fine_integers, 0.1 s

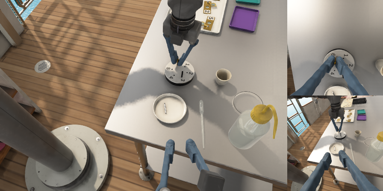R 628 -238 192, 0 87 -50, 100 0 0, 22. L 665 110 46, -1 0 -100, 90 -44 -1, 3. Camera 579 -375 640, -5 51 -86, 100 -1 -6
62828,-23801,19233,-15815,-15809,-9166,2200,66505,11031,4627,-26624,-16587,68,343

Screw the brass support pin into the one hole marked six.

62832,-23810,19230,-15813,-15807,-9167,2200,66524,11051,4646,-30607,-7023,153,0
